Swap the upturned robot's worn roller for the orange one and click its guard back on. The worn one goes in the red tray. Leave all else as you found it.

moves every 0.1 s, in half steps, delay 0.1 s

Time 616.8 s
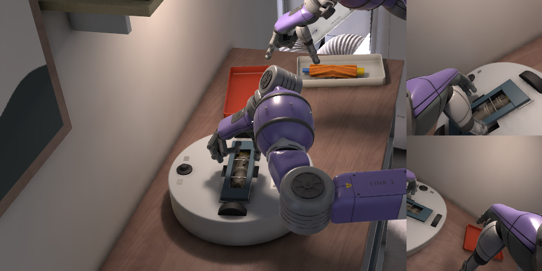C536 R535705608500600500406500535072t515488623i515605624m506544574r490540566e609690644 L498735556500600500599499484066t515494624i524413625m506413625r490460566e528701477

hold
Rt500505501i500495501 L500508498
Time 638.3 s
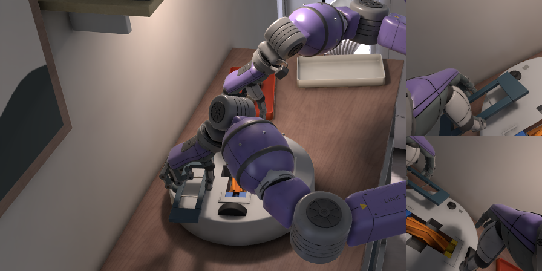C536 R503723583500600501401500517052t515500624i515593625m506543573r490541565e581695625 L475730530500600500599500484054t515488625i524419625m506419625r489457556e531700459

R520494614 L586504589e487492552
R519506609 L584508587
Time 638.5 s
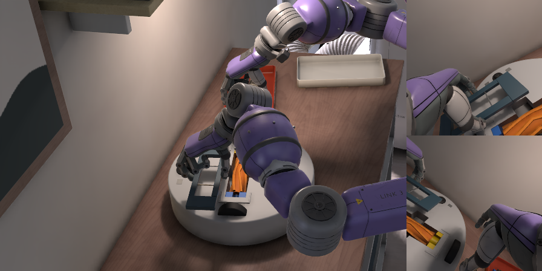C536 R505722595500600500401500517053t515500624i515593625m506543574r490540566e587695631 L483730539500600500599500484054t515488625i524419625m506419625r489457556e530700463

R516514597 L578510579
R512516569 L556512557
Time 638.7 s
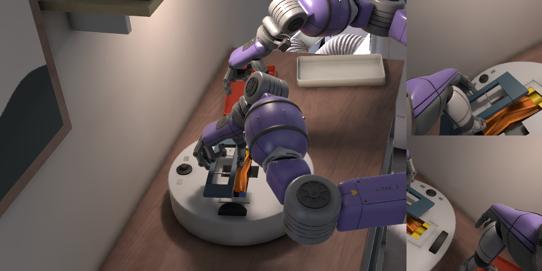C536 R507723606500600500401500517053t515500624i515593625m506543574r490540566e593696636 L492731548500600500599500484054t515488625i524419625m506419625r489457556e529699469

R507516539 L535512535
R502510516 L514506515500502500500
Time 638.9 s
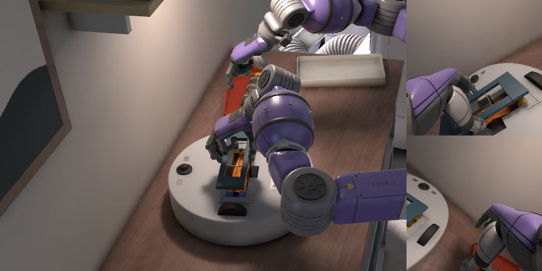C536 R508724612500600500401500517053t515500624i515593625m506543574r490540566e597698639 L498733554500600500599500484054t515488625i524419625m506419625r489457556e528700475

L505502505
R500500500 L500500500
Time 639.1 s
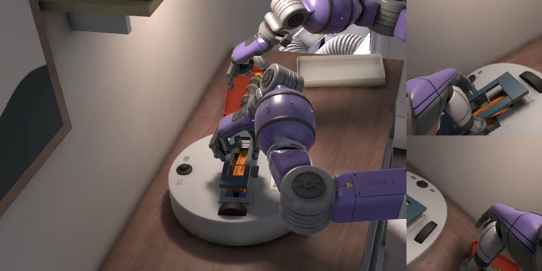C536 R508725614501600500401501517053t515500624i515593625m506543574r490540566e598699639 L499733555500600500599500483054t515488625i524419625m506419625r489457556e528700477

hold
hold
hold
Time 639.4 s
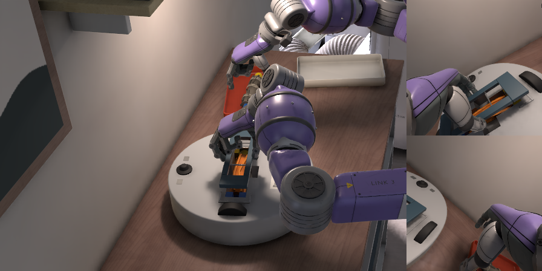C536 R508725614501600500401501517053t515500624i515593625m506543574r490540566e598699639 L499733555500600500598500483054t515488625i524419625m506419625r489457556e528700477

L498510498502500500500
L498522498
L498532498502498500500
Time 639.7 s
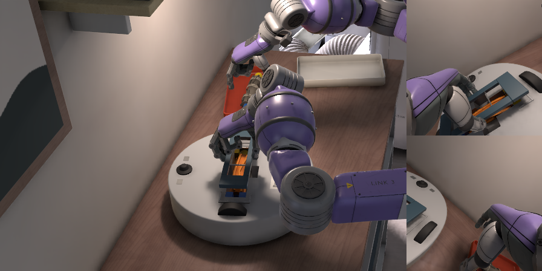C536 R508725614500600500401501517053t515500624i515593625m506543574r490540566e598699639 L499734555500600500598500483054t515488625i524419625m506419625r489457556e528701476

L500534500
L500530500
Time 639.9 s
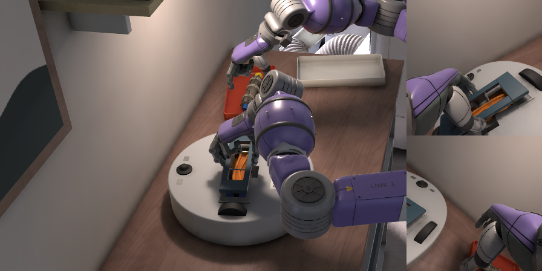C536 R508725613500600500401501517053t515500624i515593625m506543574r490540566e598699639 L498737555500600501599500483054t515488625i524419625m506419625r489457556e528703476

L500520500e500504498
L500510500
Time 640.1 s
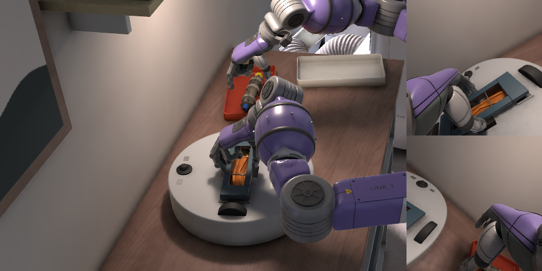C536 R508725613500600500401501517053t515500624i515593625m506543574r490540566e598699639 L498741555500600501599500484054t515488625i524419625m506419625r489457556e528704475

L500504500
L500500500500498500500
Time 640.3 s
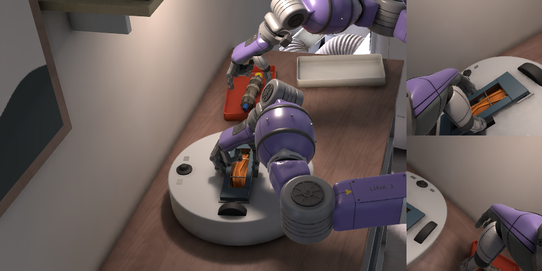C536 R508725613501600500401501517053t515500624i515593625m506543574r490540566e598699639 L498742555500600501599500484054t515488625i524419625m506419625r489457556e528704475

L500500500500496500500
L500500500500502500500
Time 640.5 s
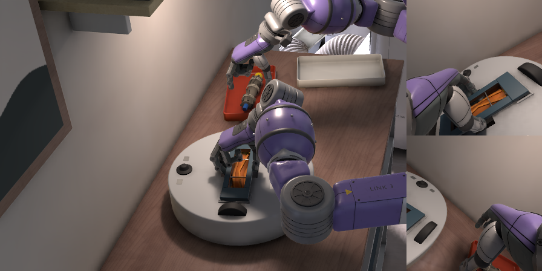C536 R508725613500600500401500517053t515500624i515593625m506543574r490540566e598699639 L498742555500600501599500484054t515488625i524419625m506419625r489457556e528704475

L500500500500508500500
L500500500500504500500
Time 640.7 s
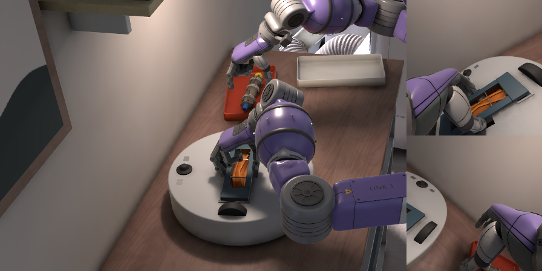C536 R508725613500600500401500517053t515500624i515593625m506543574r490540566e598699639 L498742555500600501599500484054t515488625i524419625m506419625r489457556e528704475

L500504500500498500500
L500514500
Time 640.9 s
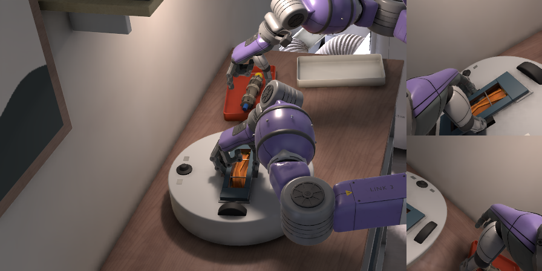C536 R508725613500600500401500517053t515500624i515593625m506543574r490540566e598699639 L498742555500600501598500482054t516488625i524419625m505419625r489457556e528705475

L500524500
L500532500
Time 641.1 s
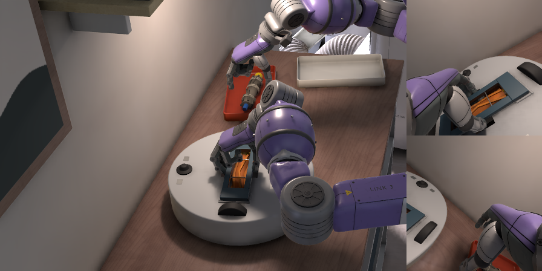C536 R508725613500600500401500517053t515500624i515593625m506543574r490540566e598699639 L498742555500600501599500483054t515488625i524419625m505419625r489457556e528705475

L500542500
L500542500
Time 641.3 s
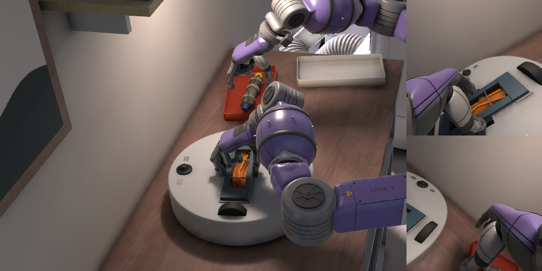C536 R509725613500600500401500517053t515500624i515593625m506543574r490540566e598699639 L498743555499600502599501483054t515488624i524419625m505419625r489457556e528705475

L500536498497500497500
L500514498
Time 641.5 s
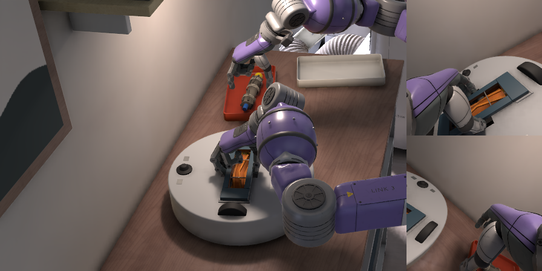C536 R509725613500600500401500517053t515500624i515593625m506543574r490540566e598699639 L498743555499600502599502483054t515489624i523419625m505419625r489457556e528706475

L500492498
L500490500e500486500
